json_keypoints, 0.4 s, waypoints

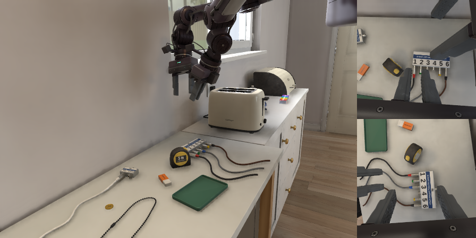R 597 -129 252, -1 34 -94, 86 -47 -18, 64. L 547 -68 244, 41 -23 -88, -48 -88 0, 14. Base. Camera 457 796 422, 17 -94 -29, -99 -16 -5
{"right": {"points": [598.4, -169.2, 364.7, 560.6, -109.0, 259.4, 632.8, -148.2, 244.2]}, "left": {"points": [497.6, -41.2, 349.8, 538.7, -83.3, 243.8, 555.1, -53.0, 243.8]}, "base": [0.0, 0.0, 0.000]}

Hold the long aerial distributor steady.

{"right": {"points": [598.2, -168.2, 269.7, 560.4, -108.1, 164.3, 632.6, -147.3, 149.2]}, "left": {"points": [497.7, -41.2, 255.6, 538.8, -83.3, 149.6, 555.2, -53.0, 149.6]}}
